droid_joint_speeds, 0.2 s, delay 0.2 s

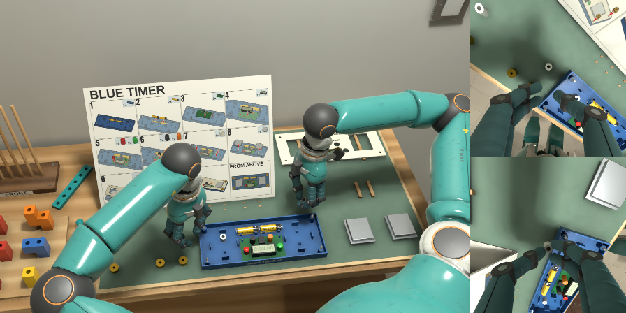R joints 110 81 -62 124 107 -91 -101, 421 -192 68, -2 8 -100, -99 14 3, 6, tips 0 -12 145, 12 13 146, -12 9 145. L joints 123 55 -73 102 -77 94 -7, 489 73 77, 0 -1 -100, 14 -99 1, 17, tips 0 17 146, 12 -17 147, -12 -16 147. Torso joints 353. Base. Camera -39 354 985, 53 -40 -74, -60 -80 1

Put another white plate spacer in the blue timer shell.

[-0.02, -0.23, -0.02, 0.08, -0.04, -0.01, -0.20, 0.98, 0.000, 0.000, 0.000, 0.000, 0.000, 0.000, 0.000, 0.000, 0.000, 0.00, 0.00, 0.00, 0.00, 0.00, 0.00, 0.00, 0.86, 0.000, 0.000, 0.000, 0.000, 0.000, 0.000, 0.000, 0.000, 0.000, 0.000, 0.000, 0.000, 0.00]
